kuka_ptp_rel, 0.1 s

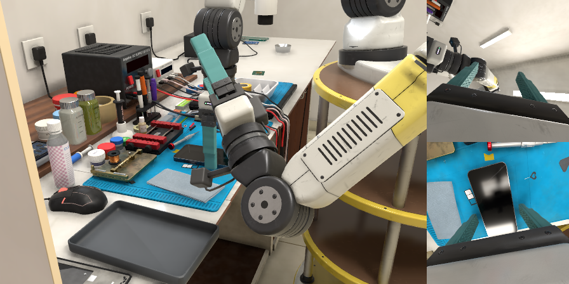R joints -7 47 9 107 -30 32 85, 572 -28 801, 0 0 -100, -71 -71 0, 95. L joints 39 75 33 78 64 98 -26, 652 104 1031, 1 -85 53, 38 49 78, 89. Camera 895 701 1186, -36 -84 -41, -92 40 -2

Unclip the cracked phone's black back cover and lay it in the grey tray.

R: PTP_REL {A1 0.13, A2 0.07, A3 0.15, A4 -0.18, A5 -0.09, A6 0.23, A7 -0.48}
R: GRIP(55.3)
